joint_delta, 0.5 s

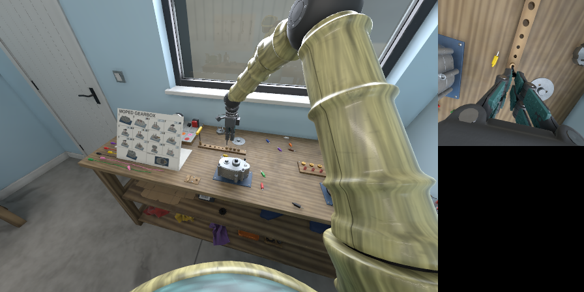R joints 134 3 10 86 -12 -48 124, 850 -169 114, 1 1 -100, 93 -37 1, 9. Torso joints 618. Base. Camera 136 -12 619, 78 -10 -62, -13 -99 0

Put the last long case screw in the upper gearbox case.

R599511538619468507436491 T499 B500500500
